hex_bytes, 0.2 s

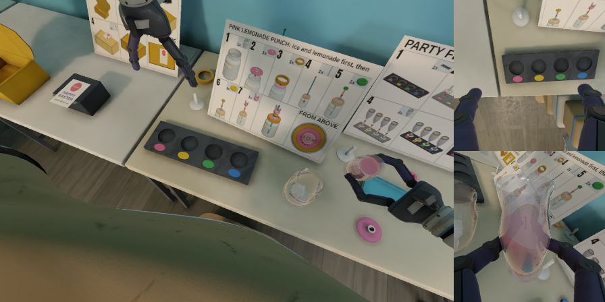R 333 449 192, -45 34 83, 71 -43 56, 49, tips 0 -38 145, 0 28 146. L -145 313 368, 0 100 0, 93 0 -37, 126, tips 0 75 146, 0 -74 147. Base. Camera 582, 0 88 47, 100 0 0

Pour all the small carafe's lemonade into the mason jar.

8527E387F78F8006EBBA2800800800800800800800800800800800800000800800800800800800800800800
